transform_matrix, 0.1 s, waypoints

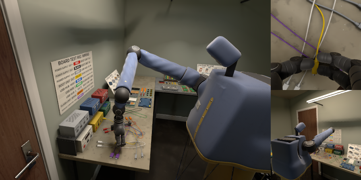R 654 41 41, 0 0 -100, -42 91 0, 3, tips 0 -14 158, 15 11 159, -15 13 160. Base. Camera 531 771 739, 4 -92 -38, -100 -6 5
matrix: -0.907 -0.420 0.005 0.654 -0.420 0.907 0.002 0.041 -0.005 -0.001 -1.000 0.041; gripper: 0.003; thumb: 0.000 -0.014 0.158; index: 0.015 0.011 0.159; middle: -0.015 0.013 0.160
base: 0.000 0.000 0.000

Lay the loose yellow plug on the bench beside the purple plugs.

matrix: -0.372 -0.928 0.002 0.604 -0.928 0.372 0.004 0.091 -0.004 -0.001 -1.000 0.030; gripper: 0.000; thumb: 0.000 0.001 0.148; index: 0.015 -0.002 0.152; middle: -0.015 -0.002 0.152
base: 0.000 0.000 -0.001
